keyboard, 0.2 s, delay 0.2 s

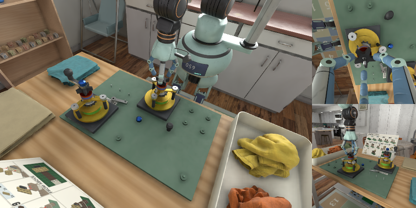R 51 381 490, 0 100 -1, -91 0 -41, 52, tips 0 -34 147, 29 17 147, -29 17 147. Base. Camera 553, 6 75 66, 100 -8 0

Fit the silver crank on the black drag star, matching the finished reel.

> a17 r12 q12 x7 thumb 0 7 0 index -6 -3 0 middle 6 -3 0
